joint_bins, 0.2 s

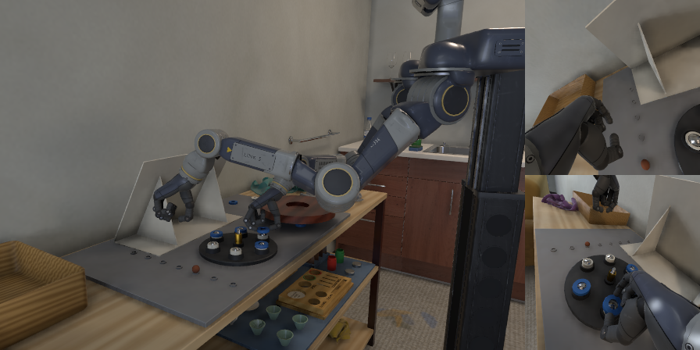R joints 19 37 -69 80 33 -53 34, 507 67 54, -13 32 -94, 93 37 0, 20, tips 17 22 107, 17 70 108, 6 44 66, -10 42 59, -21 40 54. L joints 27 55 -38 56 27 -67 6, 687 284 138, -2 0 -100, -100 -2 2, 9, tips 18 -30 106, 18 -64 108, 6 -43 74, -10 -41 66, -22 -39 59. Torso joints 650. Base. Camera 269 1132 455, 22 -96 -20, -97 -22 1

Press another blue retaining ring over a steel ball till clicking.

128 128 128 127 128 129 128 45 128 128 128 128 128 128 128 128 128 128 128 128 128 128 128 128 128 128 128 128 128 128 24 128 128 128 128 128 128 128 128 128 128 128 128 128 128 128 128 128 128 128
